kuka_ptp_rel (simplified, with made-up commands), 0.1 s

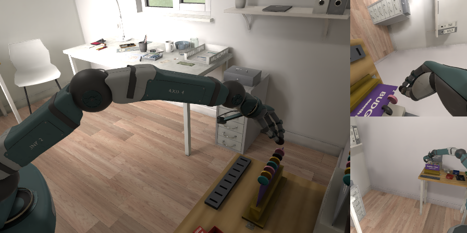R joints 21 50 58 21 -51, 796 -297 190, 20 -57 -80, 95 30 2, 1, tips 16 39 124, 22 55 125, 4 54 125. Torso joints 522. Base. Camera 193 -616 659, 48 70 -52, 80 -59 -5

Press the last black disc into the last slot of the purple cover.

PTP_REL {A1 0.08, A2 0.20, A3 0.42, A4 -1.05, A5 -0.23}
GRIP(0.0)
